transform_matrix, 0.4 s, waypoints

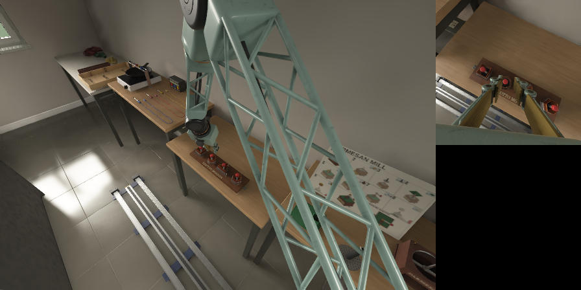R 753 444 147, 40 -7 -91, -17 -98 0, 35. Base. Head 14 45. Camera 59 230 889, 69 18 -70, 25 -97 0
matrix: 0.899 -0.175 0.401 0.753 -0.161 -0.985 -0.067 0.444 0.407 -0.004 -0.913 0.147; gripper: 0.035
base: 0.000 0.000 0.000
head: 0.250 0.777

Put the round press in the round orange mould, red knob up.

matrix: 0.899 -0.187 0.397 0.734 -0.169 -0.982 -0.080 0.432 0.405 0.004 -0.914 0.206; gripper: 0.090
